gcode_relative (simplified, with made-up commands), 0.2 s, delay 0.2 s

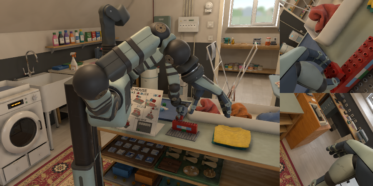R 435 -358 441, 0 0 -100, 100 0 0, 81, tips 13 -10 103, 18 89 104, 3 90 105, -11 90 102. L 404 353 104, 0 0 -100, -38 -92 0, 27, tips 12 -19 104, 20 -58 105, 5 -58 105, -9 -36 47. Base. Camera 311 -975 701, -12 94 -31, 99 12 -2

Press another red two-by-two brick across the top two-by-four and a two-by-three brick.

T2 G91 G1 X0.0 Y0.0 Z0.0 A0.0 B0.0 C0.0 S11.8
